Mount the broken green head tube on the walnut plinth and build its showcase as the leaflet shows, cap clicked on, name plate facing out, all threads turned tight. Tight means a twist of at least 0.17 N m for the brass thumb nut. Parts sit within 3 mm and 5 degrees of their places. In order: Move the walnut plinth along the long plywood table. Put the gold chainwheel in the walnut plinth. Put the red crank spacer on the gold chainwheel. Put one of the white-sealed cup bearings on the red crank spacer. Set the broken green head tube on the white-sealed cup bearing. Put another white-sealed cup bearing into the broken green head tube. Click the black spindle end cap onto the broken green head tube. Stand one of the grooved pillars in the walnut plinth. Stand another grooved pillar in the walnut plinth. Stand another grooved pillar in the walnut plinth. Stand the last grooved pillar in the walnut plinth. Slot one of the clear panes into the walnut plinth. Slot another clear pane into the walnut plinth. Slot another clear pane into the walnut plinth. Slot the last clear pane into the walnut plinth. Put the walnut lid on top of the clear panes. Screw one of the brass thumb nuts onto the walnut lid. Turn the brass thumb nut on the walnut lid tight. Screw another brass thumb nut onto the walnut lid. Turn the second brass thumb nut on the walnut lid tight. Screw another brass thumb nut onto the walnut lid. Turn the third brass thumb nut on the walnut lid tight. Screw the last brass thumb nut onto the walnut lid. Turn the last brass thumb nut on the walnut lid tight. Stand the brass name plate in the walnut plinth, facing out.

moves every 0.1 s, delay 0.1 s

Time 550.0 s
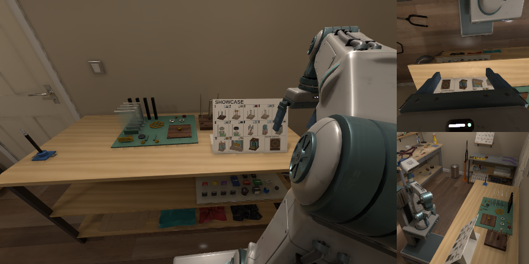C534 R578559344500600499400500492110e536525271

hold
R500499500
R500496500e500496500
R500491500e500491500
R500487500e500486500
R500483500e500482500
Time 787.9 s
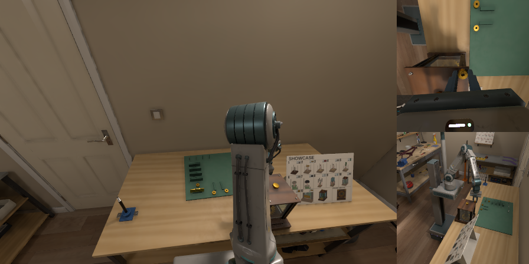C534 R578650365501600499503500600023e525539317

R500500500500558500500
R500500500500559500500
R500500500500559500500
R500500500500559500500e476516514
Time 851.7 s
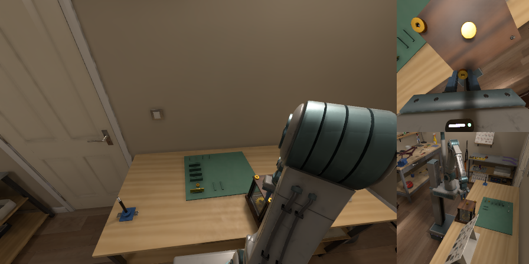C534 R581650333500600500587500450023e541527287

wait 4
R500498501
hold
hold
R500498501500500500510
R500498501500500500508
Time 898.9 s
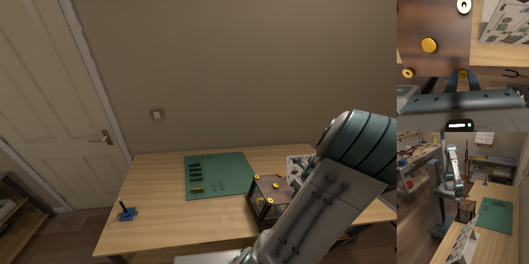C534 R613650336500600500600500501024e562533293

R500500501500558500500
R500500501500555501500e496501506
R500500501500535500500
R501500501501514500500
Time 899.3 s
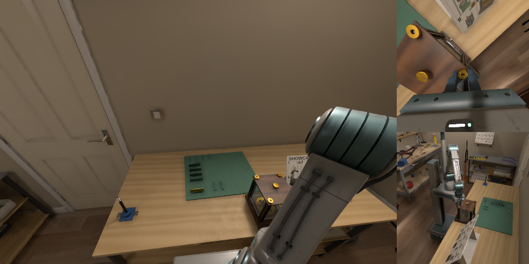C534 R613650336500600500576500435024e560533295

hold
hold
R501500501500499500510
R501500501500499500507
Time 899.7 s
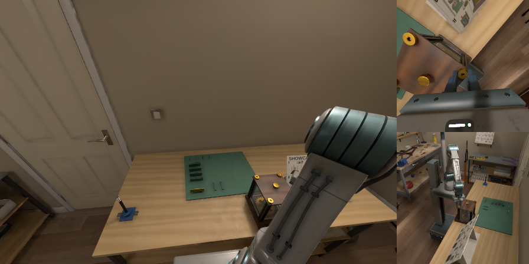C534 R613649336500600500574499433032e560533295

hold
hold
R499500500500496500500
R499500500500477500500
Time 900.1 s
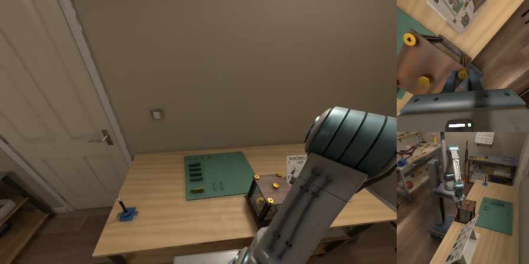C534 R613650336500600500576500435031e560534295

R500500500500455500500
R501500499500444500500
R500500500500442500500
R499500500500442500500e509500490
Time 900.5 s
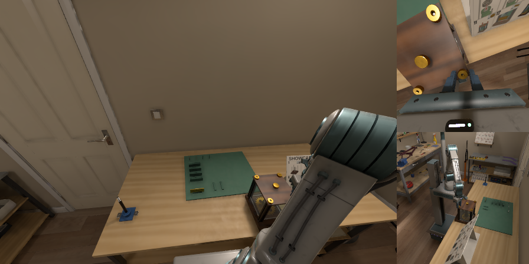C534 R613650336500600500600500501031e562534293

R500500500500442500500
R501500499500442500500
R500500500500441500500
R499500500500441500500
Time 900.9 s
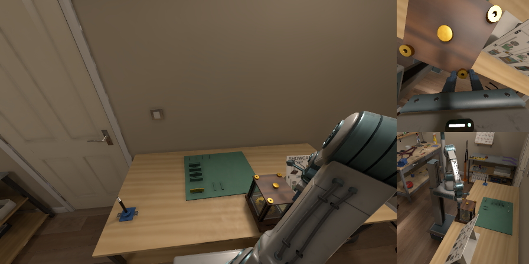C534 R613650336500600500566500575031e565534289

R500500500500442500500
R500500500500442500500e509501490
R500500500500442500500
R500500500500442500500
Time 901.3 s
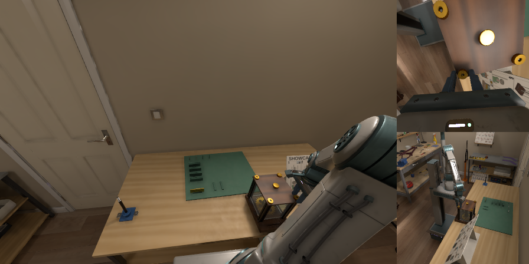C534 R613650336500600500488500599031e568534286

R500500500500442500500
R500500500500442500500e510502489
R500500500500442500500
R500500500500442500500
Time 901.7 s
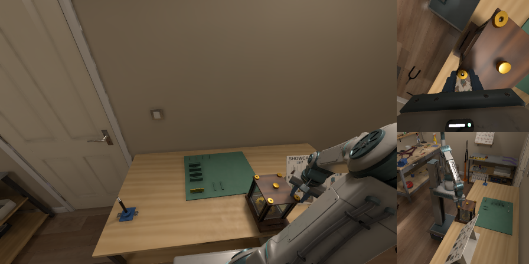C534 R613650336500600500418500558031e572535282

R500500500500442500500
R500500500500442500500e512504488
R500500500500442500500
R500500500500442500500
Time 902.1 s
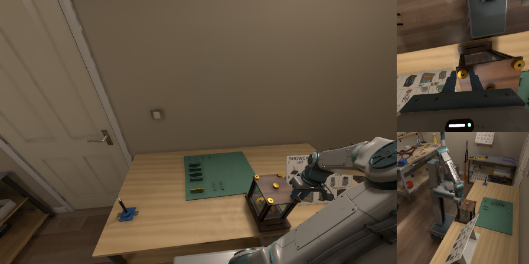C534 R613650336500600500402500478031e577537278

R499500500500442500500e514507486
R500500500500442500500
R500500499501442500500
R500500500501442500500
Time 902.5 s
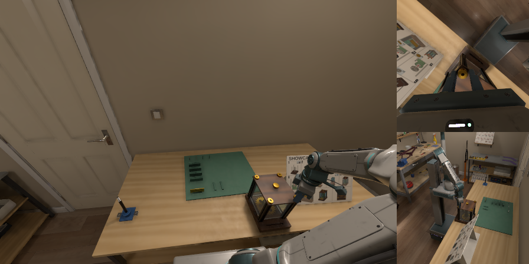C534 R613649336500600500451500413031e583540272

R500500500500442500500e519512483
R500500500500442500500
R500500500500442500500
R499500500500442500500
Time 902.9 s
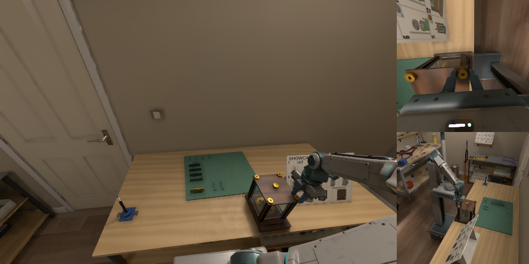C534 R613649336500600500532500405031e591545265

R499500500500445500500e522518484
R500501500501460500500
R501501500501477500481
R500500500500491500500
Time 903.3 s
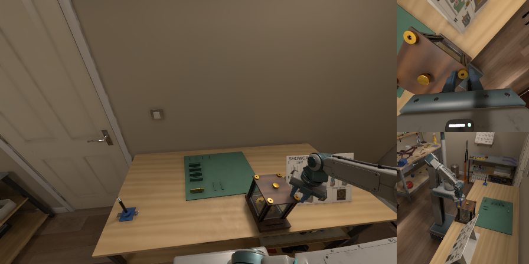C534 R613650336500600500580500440024e597551260

hold
R500499500500500500500
R500499500500504500500
R500500500500524500500
R500500500500545500500
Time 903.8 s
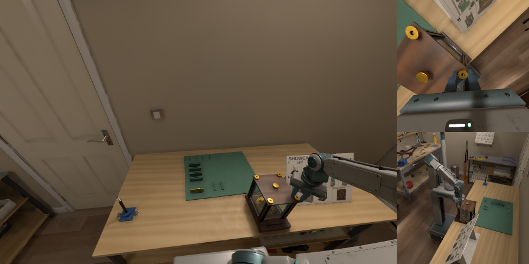C534 R613650336500600500578500437024e596550261

R500500500500556500500
R500500500500558500500
R500500500499558500500e480486516
R500500500499559500500
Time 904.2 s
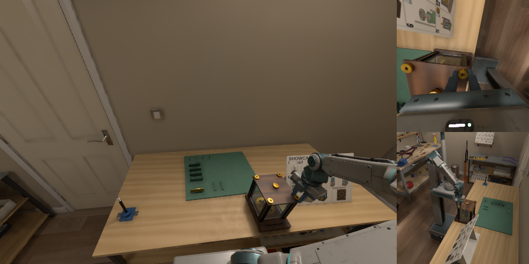C534 R613650336500600500510500401024e588543268

R500500500499559500500
R500500500499558500500
R500500500500558500500e485491514
R500500500500558500500
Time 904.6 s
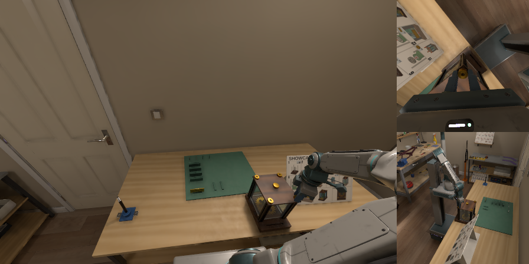C534 R613650336500600500432500426024e580538274

R500500500500558500500
R500500500500558501500
R500500500500559501500e489496510
R500500500500559501500
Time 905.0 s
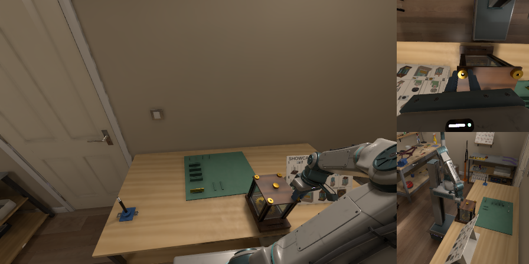C534 R613650336500600501400500501024e575536279

R500499500499558501500
R499499500500558501500
R499499500500559500500e492497508
R499499500500559500500
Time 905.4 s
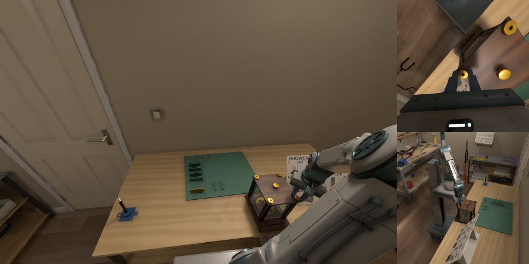C534 R613650336500600500435500576024e570534284

R499499500500558501500
R499499500500558501500
R499499500500558500500
R499499500500558500500
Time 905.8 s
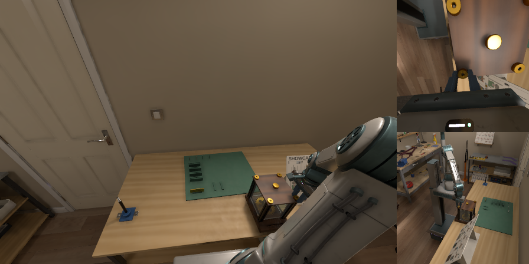C534 R613650336500600500513500599024e567534288

R499499500500558500500e494500506
R499499500500558500500
R499499501500559500500
R500499501500555500500
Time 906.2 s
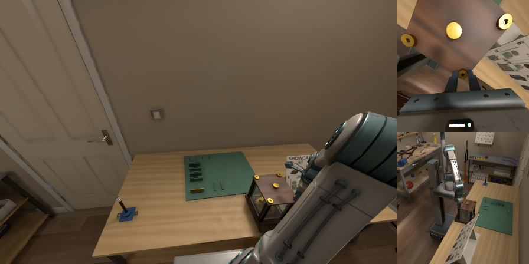C534 R613650336500600500582500557024e564534291

R500499501501535500500
R500499501501514500500
hold
hold
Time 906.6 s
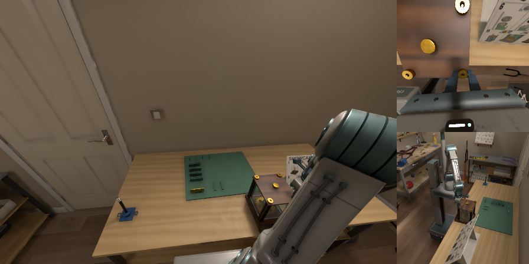C534 R613650336500600500598500518024e563534292

R500499501500500500510
hold
hold
hold
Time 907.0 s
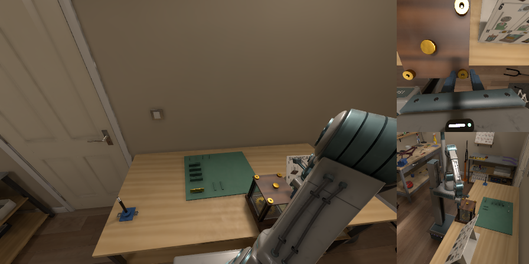C534 R613650336500600500598500518034e563534292

R500499499
R499490500500499500500
R498477501500496500508
R490462507499486500500
R479454513497476499512
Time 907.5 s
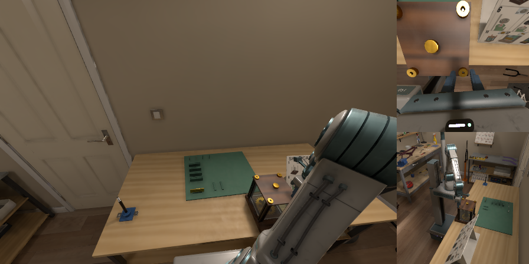C534 R613643337500600500597500522042e558531289

R465459522497470498500
R455471528497468498509
R451484532496466498500
R451492533496465498509
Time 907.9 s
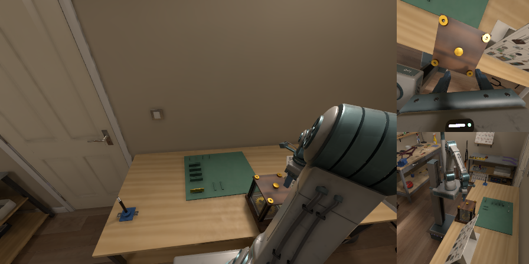C534 R598628346504600496579499561059e549528286

R451499532497465497500
R452503530498465497509
R453508527499465497500
R454512525499465497509e498502509
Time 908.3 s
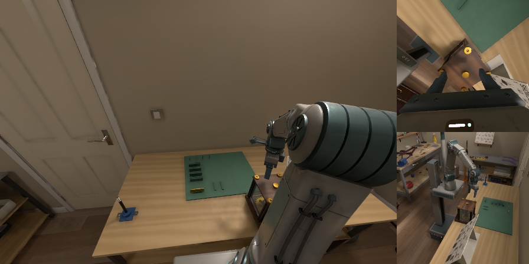C534 R578628360511599496539500592077e545528290

R454516522499465496500
R455519519500465496510
R454523516501465496500
R455525514501465497506
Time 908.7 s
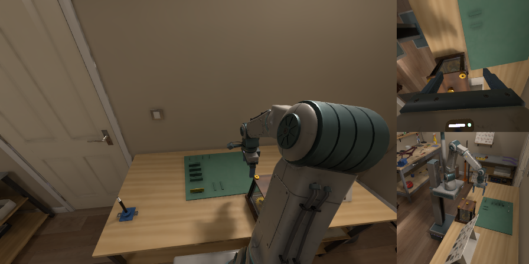C534 R558635369517598502488500599096e543530295

R456529511501465497500
R458532510502465497500
R458535508503465497500
R458536506503465497500
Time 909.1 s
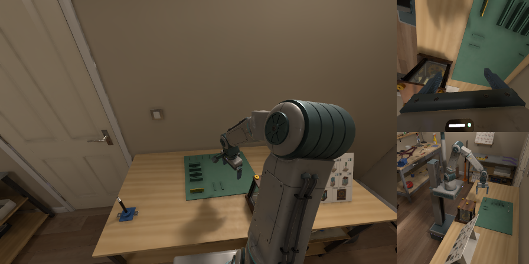C534 R540648374518597513441500581102e542532303

R457539504503465498500e495512527
R456540504504465498500e491514530
R455542503504465499500
R453542503504466499500
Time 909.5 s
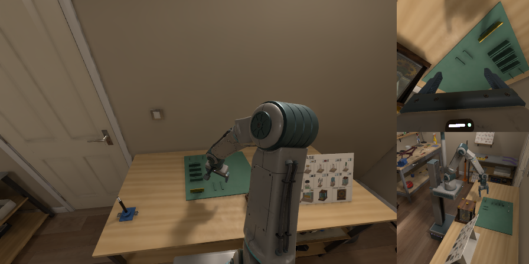C534 R522664376512596526409500542102e537538316

R455541503504470500500
R458537502503473500500e466521527
R465532501502478500500e478521525
R473525502502483500500e491519522
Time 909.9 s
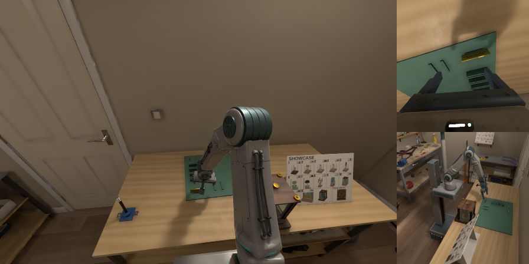C534 R504681377500595532400500500102e525547328

R483516502502490500500e499514516
R492507501e502507508
R498502500e502503503
Re502501501
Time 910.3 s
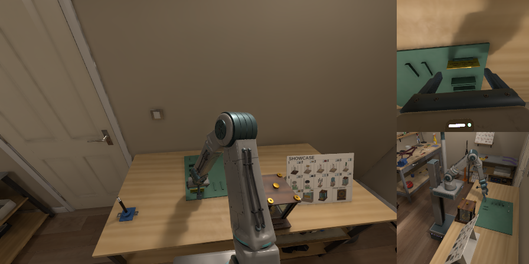C534 R497687378496594534401500488102e524551332

R501500500
hold
hold
hold
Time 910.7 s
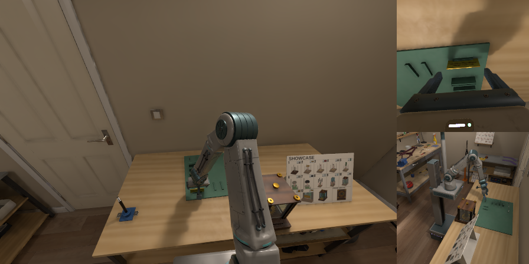C534 R498687378496594534401500488102e525551332

R499516501
R498530501
R499527502
R500512501
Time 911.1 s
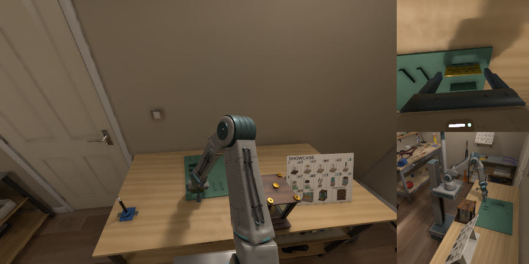C534 R497696378496594534401500488102e528559339

R500503499
hold
hold
R500500500500500500476
